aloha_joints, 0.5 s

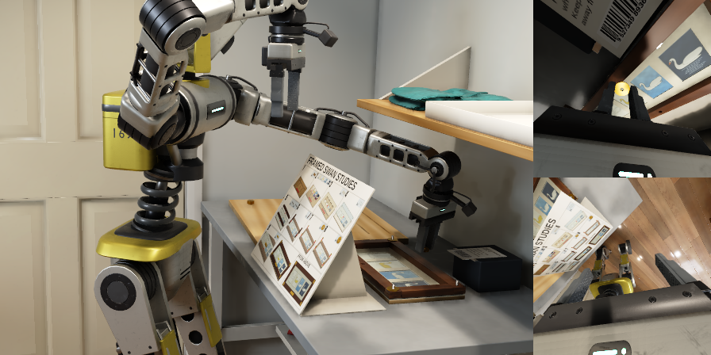R joints 147 44 -106 114 -44 97 -113, 303 -157 435, 0 0 -100, 0 -100 0, 110. L joints 74 21 -82 47 -108 94 -10, 557 248 76, -16 19 -97, -58 -81 -6, 24. Torso joints 450. Base. Camera 661 -1590 600, -26 95 -20, 96 27 3
[1.291, 0.375, -1.437, 0.818, -1.884, 1.637, -0.172, 0.22, 2.568, 0.759, -1.858, 1.983, -0.760, 1.694, -1.973, 1.00, 0.450, 0.000, 0.000, 0.000]

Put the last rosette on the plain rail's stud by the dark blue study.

[1.291, 0.376, -1.437, 0.820, -1.884, 1.636, -0.171, 0.18, 2.568, 0.759, -1.857, 1.983, -0.760, 1.695, -1.972, 1.00, 0.450, 0.000, 0.000, -0.228]
